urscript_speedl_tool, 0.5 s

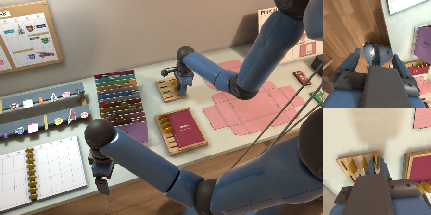R 126 998 941, 0 100 0, 35 0 -94, 18. L -135 822 413, 0 100 0, 17 0 99, 94. Base. Camera 1035, 2 77 64, 100 -3 0

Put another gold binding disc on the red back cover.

speedl(in_tool([0.001, 0.000, -0.001, -0.01, 0.00, 0.00]), a=5) # right
rq_move(255) # right
speedl(in_tool([0.000, 0.000, 0.000, 0.00, 0.00, 0.00]), a=5) # left
rq_move(0) # left
set_base([0.000, 0.000, 0.000])
